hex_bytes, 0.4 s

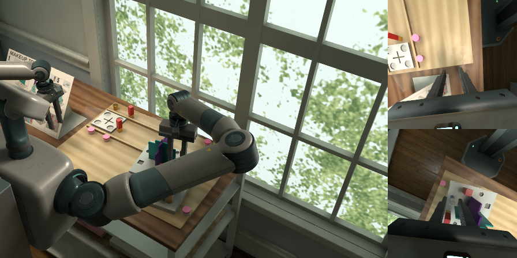R -10 1144 1180, -2 100 -9, -96 0 26, 36. L -537 1234 1485, 9 99 -6, -51 0 -86, 40. Base. Camera 1372, 3 64 77, 100 -5 0

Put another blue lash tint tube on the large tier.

7EE7F954180D808772B8D800800800800800800AF5800800800
